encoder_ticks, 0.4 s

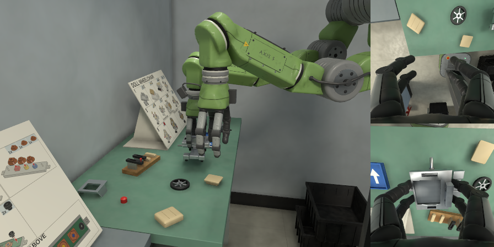R joints -33 25 38 36 137 124 70, 541 97 889, 0 0 -100, -16 99 0, 70, tips 18 -45 147, 18 42 146, -18 42 147, -18 -44 147. L joints 27 -30 96 51 69 -158 132, 414 367 988, 0 0 -100, 0 -100 0, 70, tips 18 43 147, 18 -43 147, -18 -43 147, -18 43 147. Torso joints 733. Base. Camera 257 1018 1245, 32 -90 -29, -94 -33 -1
1676,2335,2485,2459,3601,3461,2846,70,18,-45,147,18,42,146,-18,42,147,-18,-44,147,2353,1703,3136,2631,2834,246,3552,70,18,43,147,18,-43,147,-18,-43,147,-18,43,147,733,0,0,2048

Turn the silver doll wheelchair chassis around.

1678,2342,2508,2405,3622,3424,2468,55,18,-32,146,18,19,142,-18,19,143,-18,-17,142,2354,1702,3133,2635,2832,248,3550,71,18,44,146,18,-43,147,-18,-43,147,-18,43,147,734,0,0,2048
